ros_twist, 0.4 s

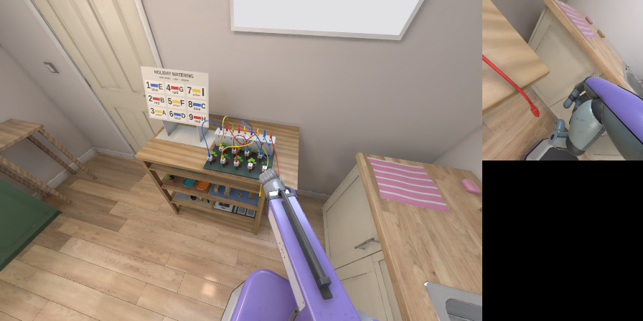R 498 181 910, -4 1 -100, 41 -91 -2, 9, tips 18 29 104, 18 67 105, 6 37 87, -8 32 78, -18 32 70. Base. Head 25 48. Camera 27 206 1678, 61 29 -74, 43 -90 0

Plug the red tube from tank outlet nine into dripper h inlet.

twist: {linear: {x: 0.027, y: 0.005, z: -0.076}, angular: {x: 0.03, y: 0.02, z: 0.00}}
gripper: {position: 0.009}
thumb: {thumb_x: 0.000, thumb_y: 0.000, thumb_z: 0.000}
index: {index_x: 0.000, index_y: 0.000, index_z: 0.000}
middle: {middle_x: 0.000, middle_y: 0.000, middle_z: 0.000}
ring: {ring_x: 0.000, ring_y: 0.000, ring_z: 0.000}
little: {little_x: 0.000, little_y: 0.000, little_z: 0.000}
cmd_vel: {linear: {x: 0.000, y: 0.000}, angular: {z: 0.000}}
head: {pan: 0.00, tilt: 0.00}
